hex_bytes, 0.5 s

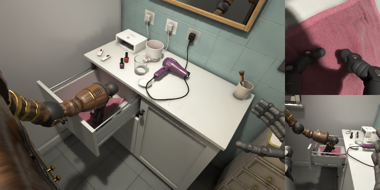R 334 379 278, -78 -1 62, 62 -14 77, 126, tips 0 -75 145, 23 74 147, 0 74 147, -23 74 147. L -233 861 680, -55 83 1, -45 -31 84, 22, tips 0 21 145, 23 -103 129, 0 -19 147, -23 -102 129. Camera 1503, 7 72 69, 100 -9 0

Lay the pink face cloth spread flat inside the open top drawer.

80480680680480180000080080080080080080080080080080080080084A7588048418B6833D2A800800800800800800800800800800800800
